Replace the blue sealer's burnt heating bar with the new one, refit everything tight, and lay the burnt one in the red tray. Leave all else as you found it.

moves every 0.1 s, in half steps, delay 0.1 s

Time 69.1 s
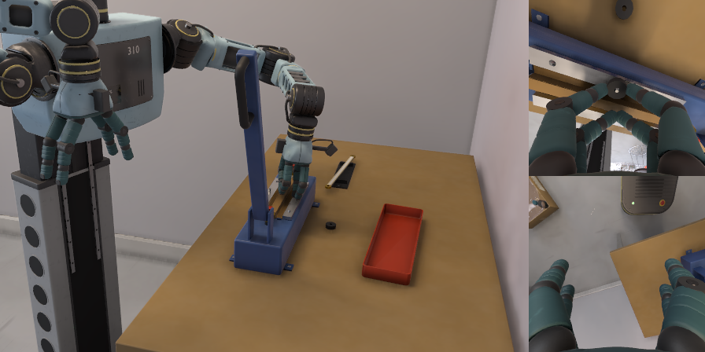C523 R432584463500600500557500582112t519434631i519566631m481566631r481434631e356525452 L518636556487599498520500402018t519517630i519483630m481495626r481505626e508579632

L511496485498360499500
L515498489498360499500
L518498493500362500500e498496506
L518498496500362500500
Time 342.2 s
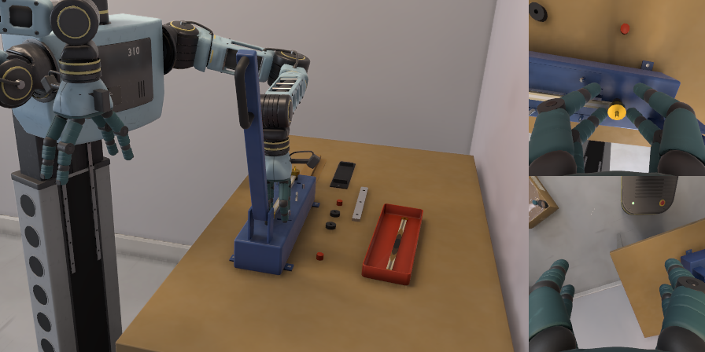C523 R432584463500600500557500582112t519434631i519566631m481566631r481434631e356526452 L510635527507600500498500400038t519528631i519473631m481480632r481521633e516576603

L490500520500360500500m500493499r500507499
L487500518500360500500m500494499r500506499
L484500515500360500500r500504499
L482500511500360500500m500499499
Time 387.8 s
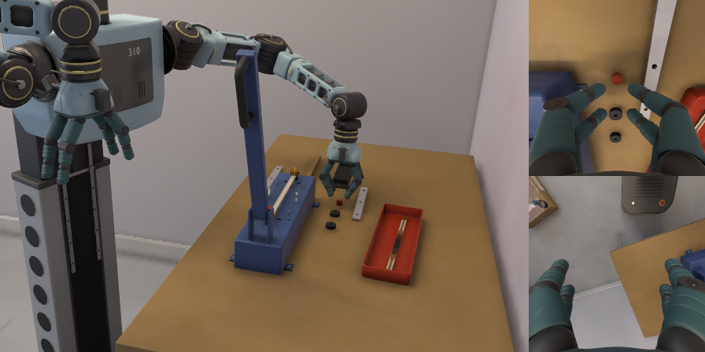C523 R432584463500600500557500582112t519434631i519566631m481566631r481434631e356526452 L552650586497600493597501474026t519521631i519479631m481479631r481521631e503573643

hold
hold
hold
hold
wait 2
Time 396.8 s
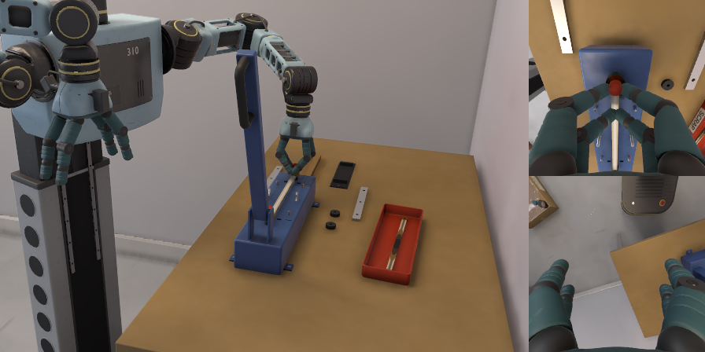C523 R432584462500600500557500582112t519434631i519566631m481566631r481434631e356526452 L522633586498600494597500474009t519511631i519486630m481494630r481504630e491561657

L500500503500500500500
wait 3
L499500502500500500500
hold
Lm500521487r500479486
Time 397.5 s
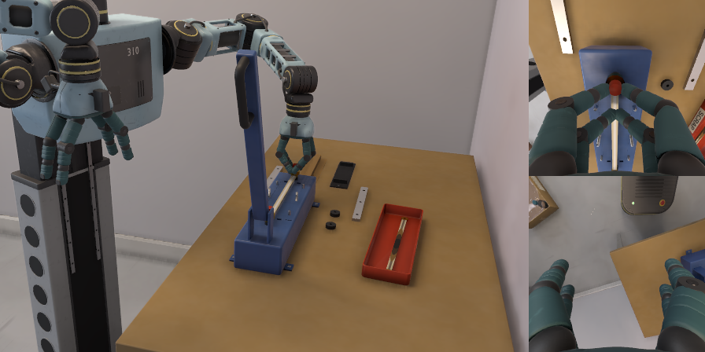C523 R432584463500600500557500582112t519434631i519566631m481566631r481434631e356526452 L522633586499600494597500474009t519511631i519485630m481494630r481504630e491561657

Lt500486493i500523489m500520487
hold
L499500502m500519488r500480487
Lm500518488r500481487
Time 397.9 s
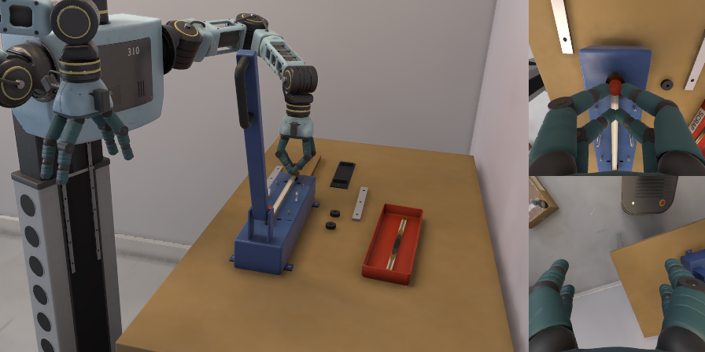C523 R432584463500600500557500582112t519434631i519566631m481566631r481434631e356526452 L522633586498600494597500474009t519511630i519485630m481493629r481503629e491561657

Lt500486494r500482487
Lm500517489
Lt500491496i500514494m500509494r500491493
Lt500498500i500502500m500497500r500503500
Lt500502500i500498500m500493501r500507501
Lt500504500i500497500m500491501r500509501
Lt500506500i500495500m500490501r500512501
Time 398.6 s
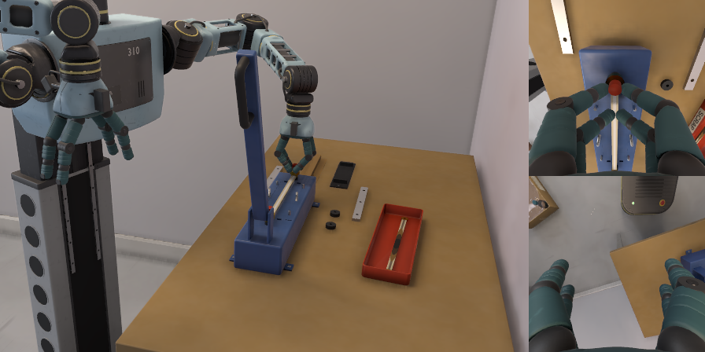C523 R432584463500600500557500582112t519434631i519566631m481566631r481434631e356526452 L522633586498600494597500474013t519512631i519483631m481489629r481508629e491561657

Lt500506500i500494500m500492501r500511501
Lt500503500i500497500m500495501r500508501
Lt500501500i500502500r500504501
Lm500499501
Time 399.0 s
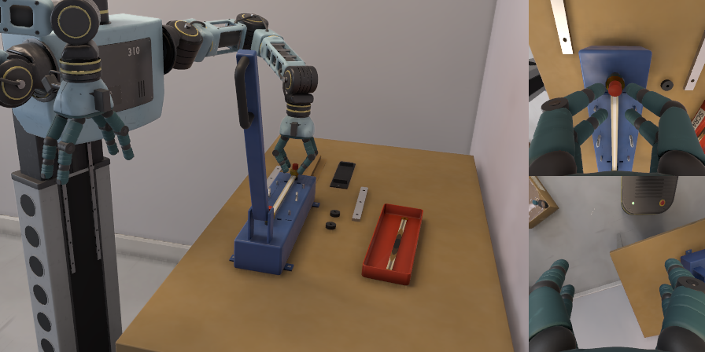C523 R432584463500600500557500582112t519434631i519566631m481566631r481434631e356526452 L522633586498600494597500474024t519518631i519478631m481480630r481519630e491561657

Lm500500501
hold
Lr500499500
Lm500501500
L497498500
L496492502497502500500m500501500
L496482502m500501500
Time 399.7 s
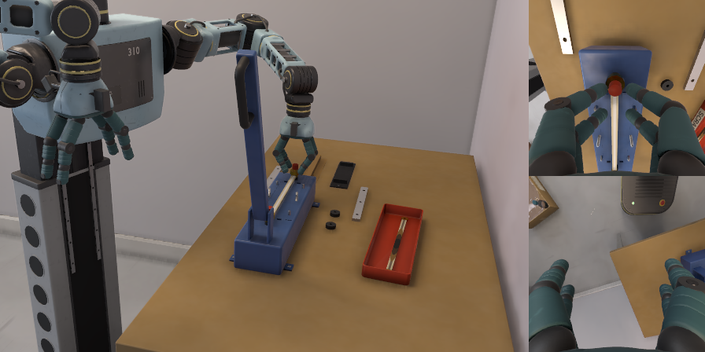C523 R432584463500600500557500582112t519434631i519566631m481566631r481434631e356526452 L522633586498600494597500474021t519518631i519481630m481480631r481519631e491561657

L496476502r500499500
L496474502
L496480502
hold
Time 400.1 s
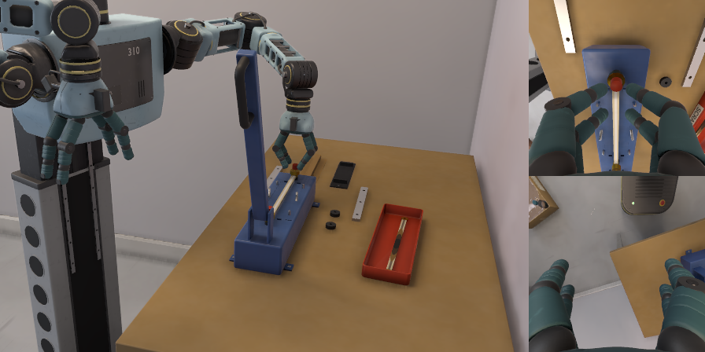C523 R432584463500600500557500582112t519434631i519566631m481566631r481434631e356526452 L522629586498600493596500473021t519518631i519481630m481481631r481519631e489560657

L497494500
hold
hold
hold
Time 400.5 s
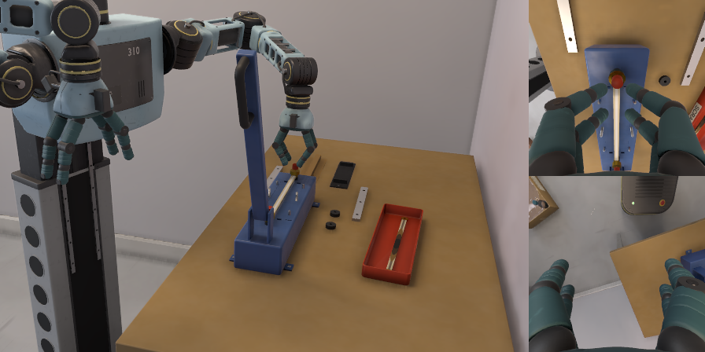C523 R432584463500600500557500582112t519434631i519566631m481566631r481434631e356526452 L522628586498600493596500473021t519518631i519481630m481481631r481519631e489560658

Lt500496500i500504500m500505500r500496500
hold
Lt500496500m500505500r500496500
Lt500496500i500504500m500505500r500496500
Lt500496500m500505500r500496500
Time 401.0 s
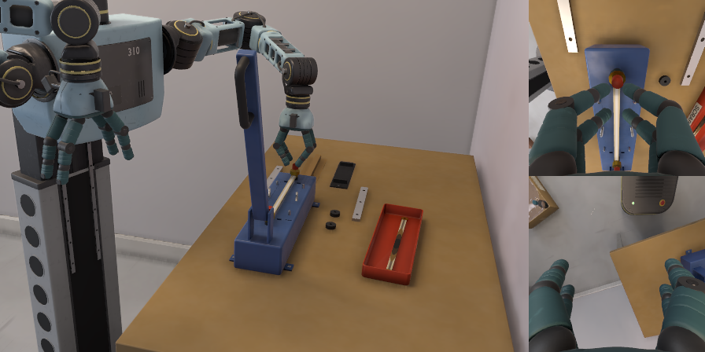C523 R432584463500600500557500582112t519434631i519566631m481566631r481434631e356526452 L522628586498600493596500473013t519514631i519485630m481486631r481515631e489560658

Lt500496500i500504500m500505500r500496500
Lt500496500i500504500m500505500r500496500
Lt500496500m500505500r500496500
Lt500496500i500504500m500505500r500496500
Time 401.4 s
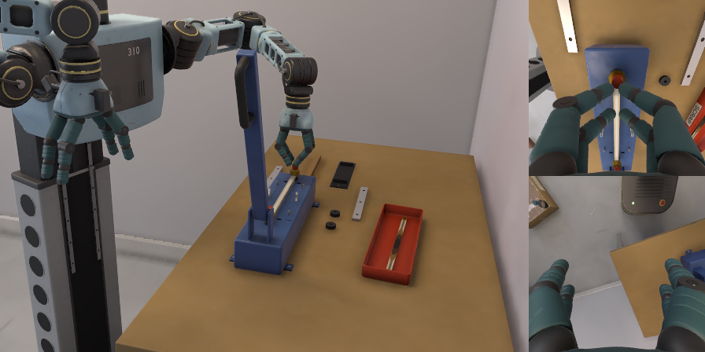C523 R432584463500600500557500582112t519434631i519566631m481566631r481434631e356526452 L522628586498600493596500473003t519509631i519489630m481492631r481510631e489560658

Lt500496501i500504501r500496501
Lr500496501
Lt500498500i500504500r500496500
L498500499t500493496i500510495m500511495r500490495
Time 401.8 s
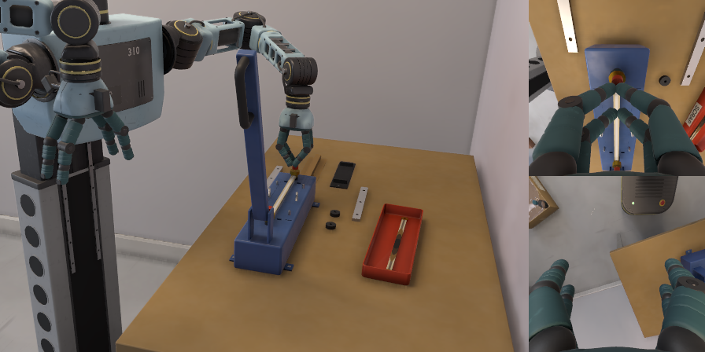C523 R432584463500600500557500582112t519434631i519566631m481566631r481434631e356526452 L522628586498600493596500473000t519506632i519492632m481494632r481507632e489560658

L498502499t500496498i500506497m500507497r500494497
L499504502i500505498m500506498
L499506502t500496498i500506497m500507497r500494497
L499506502t500496498i500506498
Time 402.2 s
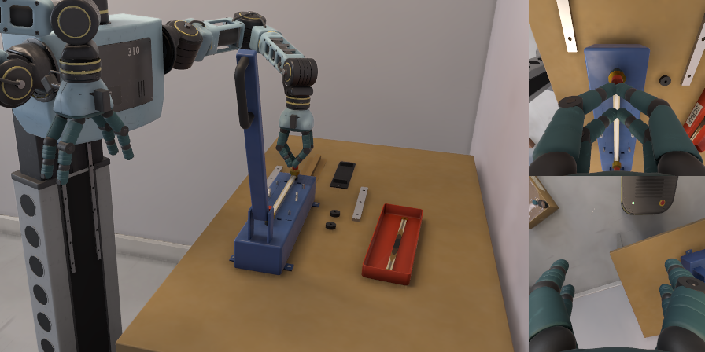C523 R432584463500600500557500582112t519434631i519566631m481566631r481434631e356526452 L522628586498600493596500473000t519505631i519492631m481494632r481507632e489560658

L497506500
L497506500i500505498m500508497
L497508500t500494497i500509496m500511495r500491496
L497510500t500493498r500490496
L497512500m500511495
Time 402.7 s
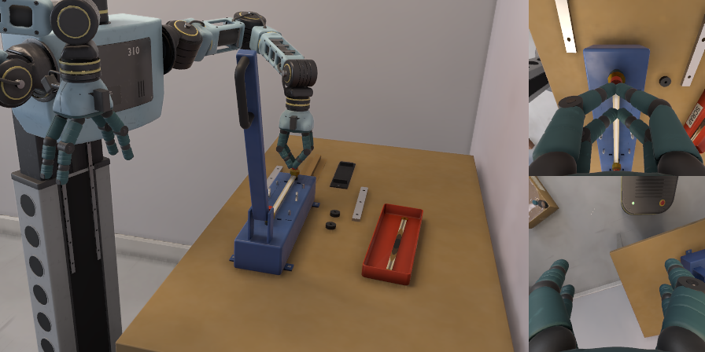C523 R432584463500600500557500582112t519434631i519566631m481566631r481434631e356526452 L522629586498600493596500473000t519505631i519493631m481495632r481507631e489560657

L497514500
L497518500
Li500510496
L496518502
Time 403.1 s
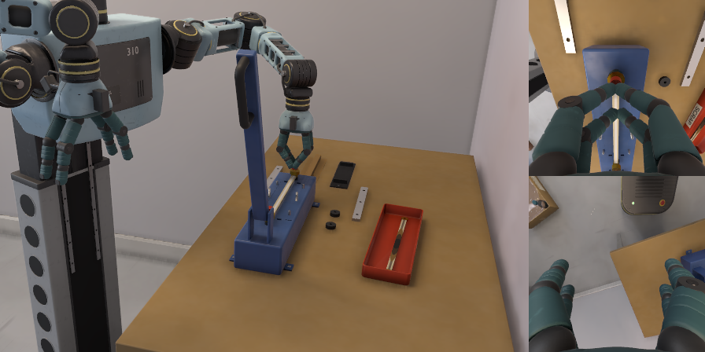C523 R432584463500600500557500582112t519434631i519566631m481566631r481434631e356526452 L522629586499600494596499473000t519504631i519492631m481495632r481507632e490560657

hold
hold
L496520502
L496522502
L496524502
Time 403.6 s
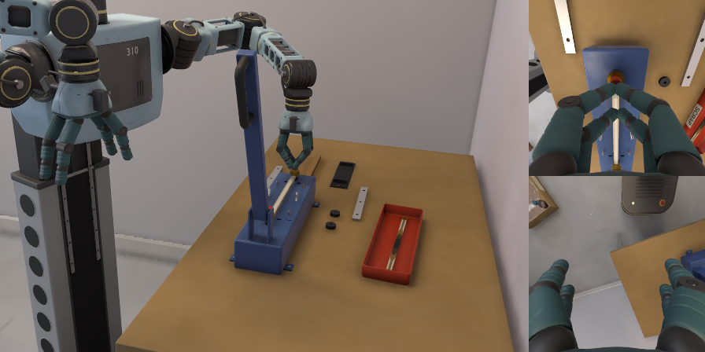C523 R432584462500600500557500582112t519434631i519566631m481566631r481434631e356526452 L522629586499600494596499473000t519504631i519492631m481495632r481507632e490560657

L496524502
hold
hold
hold
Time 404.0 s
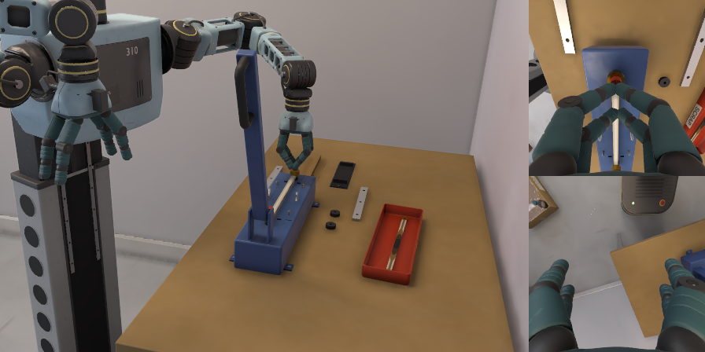C523 R431584462500600500557500582112t519434631i519566631m481566631r481434631e356526452 L522629586500600495596499473000t519505631i519492631m481495632r481507632e490560657

L498512503t500496498i500507497m500508496r500492496
L499498509t500505500i500499499m500498499r500502499
L504482528t500514500i500489500m500486499r500512499
L513466554499498502500t500517500i500485500m500483499r500515499
L522464588501500498500m500486500r500513500
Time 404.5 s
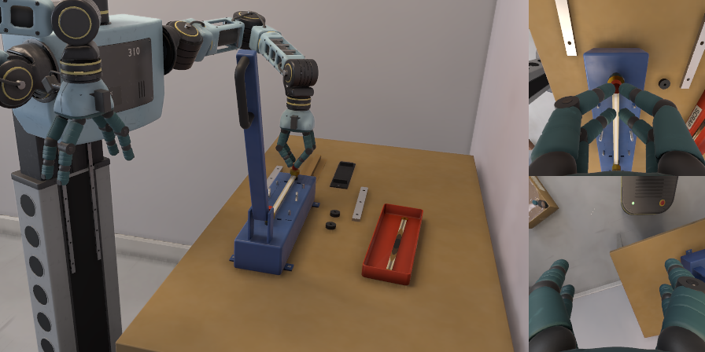C523 R432584463500600500557500583112t519434631i519566631m481566631r481434631e356526452 L523628589498600494596500473010t519513631i519487631m481489631r481513631e489560658

L529476616504500498500t500506500m500492500r500507500
L537490636
L539498643504498501500e437472526
L541500644506500499500
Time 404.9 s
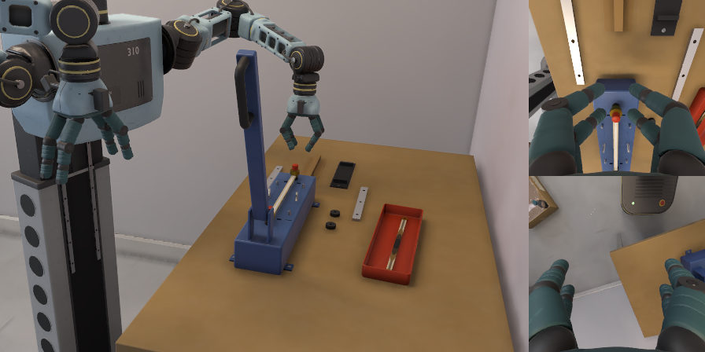C523 R432584463500600500557500582112t519434631i519566631m481566631r481434631e356526452 L528624609499600495596500474028t519522631i519478631m481478631r481522631e478552664

L541502644506500499500
L539510640507500498500
L536524633
L532552615
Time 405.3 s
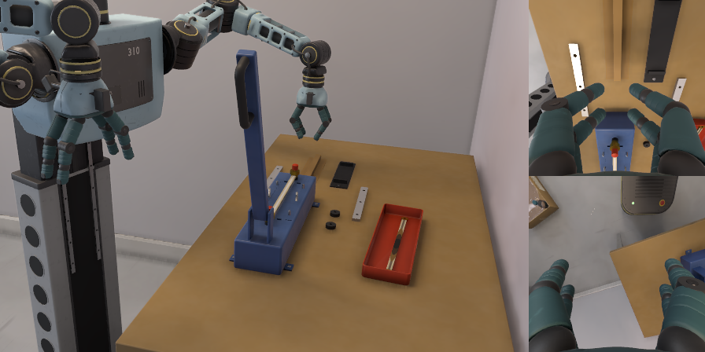C523 R432584463500600500557500582112t519434631i519566631m481566631r481434631e356526452 L535625634499600497597500474029t519522631i519477631m481478631r481522631e470549666

L525580595506500499500
L517606562e529526494
L510614534504500498500
L503598512
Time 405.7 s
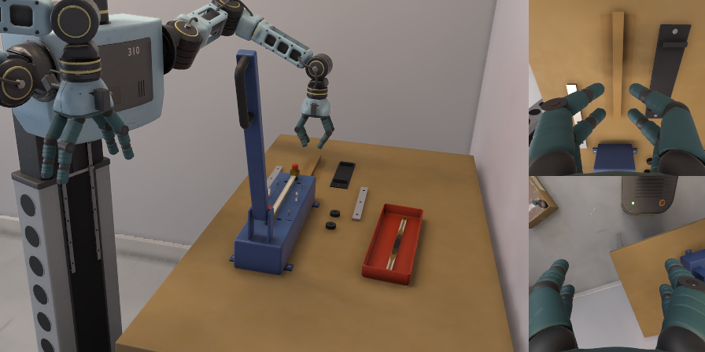C523 R432584463500600500557500582112t519434631i519566631m481566631r481434631e356526452 L539637649499600499597501474029t519522631i519477631m481478631r481522631e472551666

L499574502
L497542498
hold
hold
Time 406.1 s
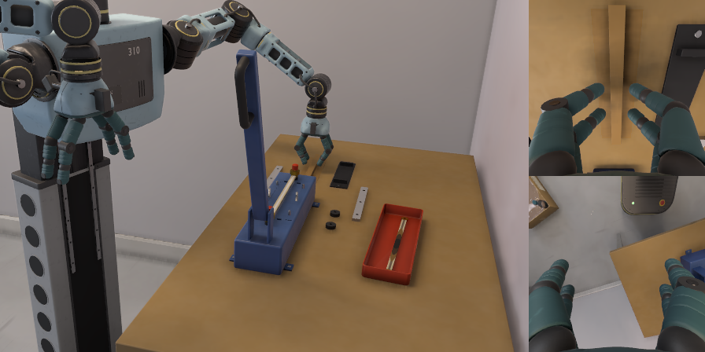C523 R432584463500600500557500582112t519434631i519566631m481566631r481434631e356526452 L540652651500600499597500474029t519522631i519477631m481478631r481522631e477555664

hold
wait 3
L497498498
hold
hold
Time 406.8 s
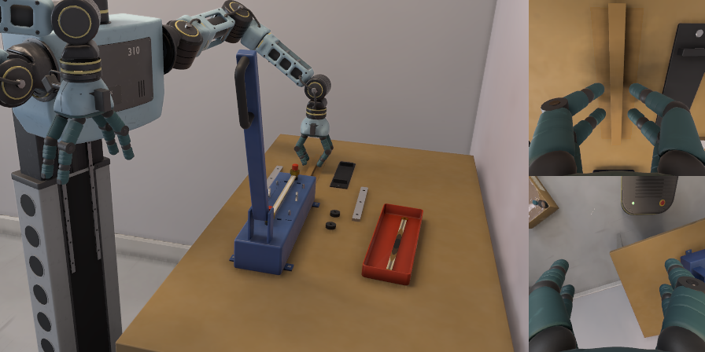C523 R432584463500600500557500582112t519434631i519566631m481566631r481434631e356525452 L540652650500600500597500474029t519522631i519477631m481478631r481522631e478555664

hold
L499506504
L500516507
L500522507
L498522503
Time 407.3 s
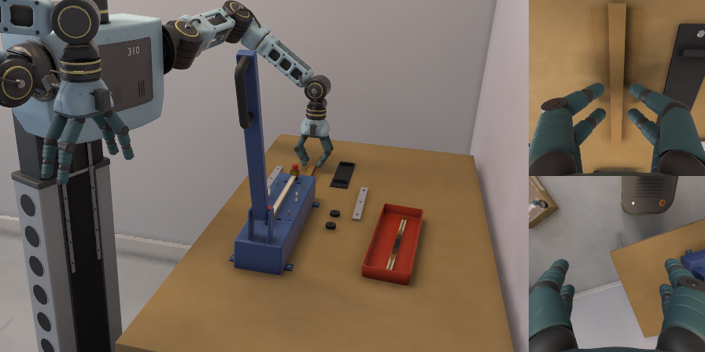C523 R432584463500600500557500582112t519434631i519566631m481566631r481434631e356525452 L540653651500600500597500474029t519522631i519477631m481478631r481522631e478555664

L497514500
hold
hold
hold
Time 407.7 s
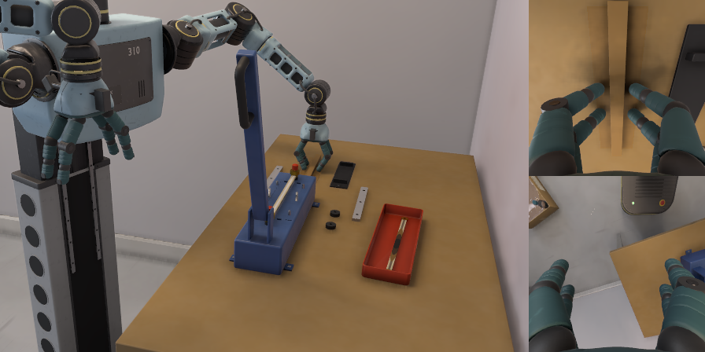C523 R432584463500600500557500582112t519434631i519566631m481566631r481434631e356525452 L540656651500600500597500474029t519522631i519477631m481478631r481522631e479556663

Lt500495500i500505500m500506500r500495500
Li500510500m500510500r500490500
Lt500495500i500507500m500505500r500496500
Lt500495500i500505500m500505500r500495500
Lt500495500i500503500m500503500r500500501
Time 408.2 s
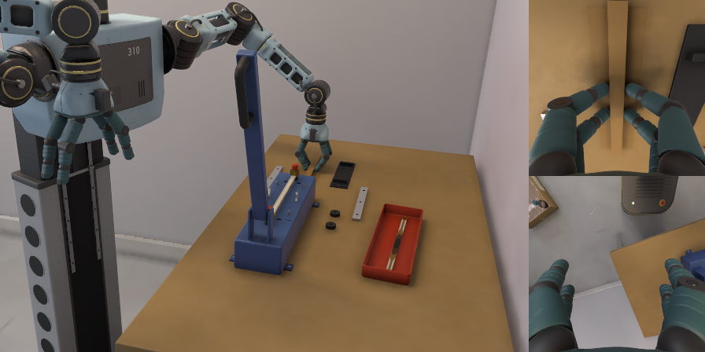C523 R432584463500600500557500582112t519434631i519566631m481566631r481434631e356525452 L540656651500600500597500474017t518518631i519484631m481484631r481516631e479556663

Lt500498499i500505498m500505498r500495498
Lt500495497i500511495m500511495r500489495
Lt500491496i500517493m500516493r500483493
Lt500491496i500515494
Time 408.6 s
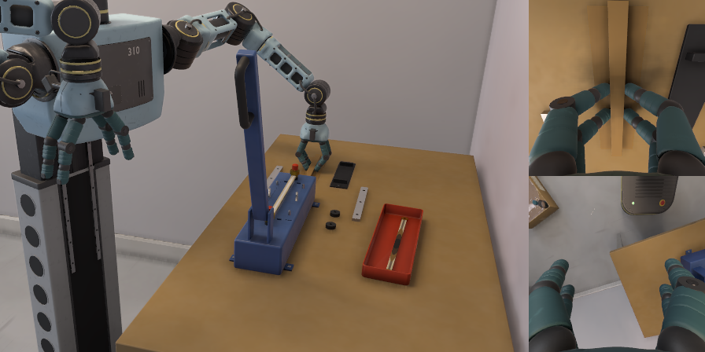C523 R432584463500600500557500582112t519434631i519566631m481566631r481434631e356525452 L540656651500600500597500474013t518515631i519486630m481486631r481515631e479556663

Lr500485494
hold
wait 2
L497492500
L497484500
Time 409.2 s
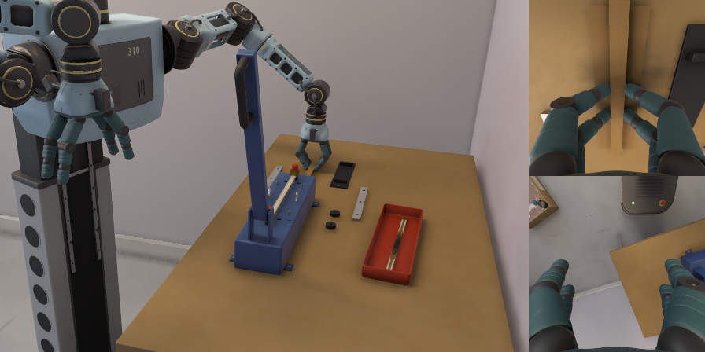C523 R432584463500600500557500582112t519434631i519566631m481566631r481434631e356525452 L540656651500600500597500474012t518515630i519487630m481486630r481514630e480556663

L497472500
L498462499
L498456499
L498450499
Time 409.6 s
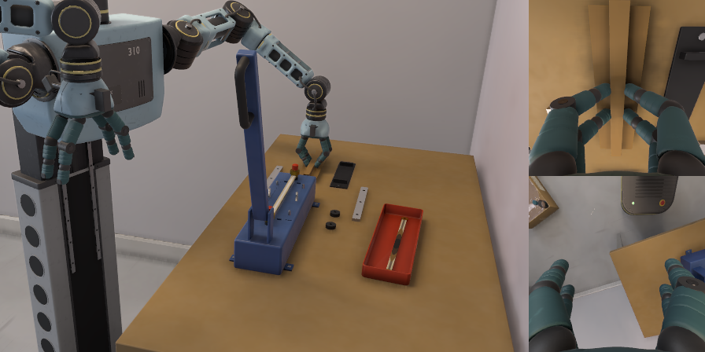C523 R432584463500600500557500582112t519434631i519566631m481566631r481434631e356525452 L540653651500600500597500474012t518515630i519487630m481486630r481514630e478555664

L496440499
L496426495e470486510
L491410481
L487402463
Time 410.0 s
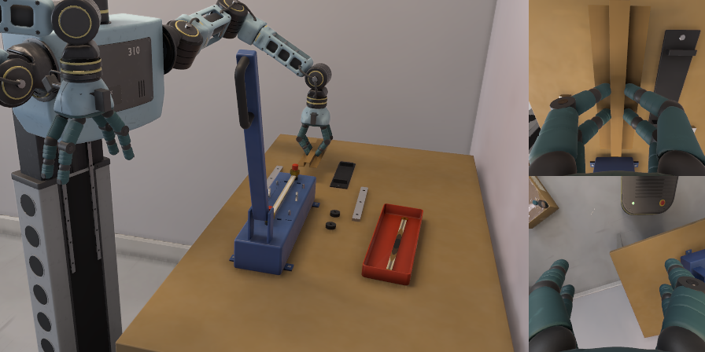C523 R432584463500600500557500582112t519434631i519566631m481566631r481434631e356525452 L540643651500600500597500474012t518515630i519487630m481486630r481514630e474552665

L478410435
L472426410
L465454388
L462476376e519508494
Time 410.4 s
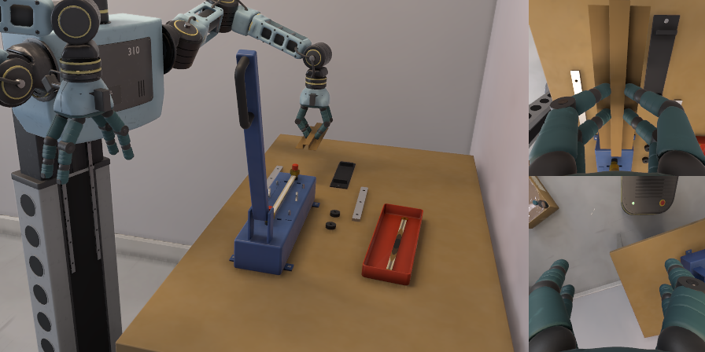C523 R432584463500600500557500582112t519434631i519566631m481566631r481434631e357525452 L538627641501600500597499474012t518515630i519487630m481486630r481514630e469548666

L460492369e530518492
L458498365
L458500365
L458500365
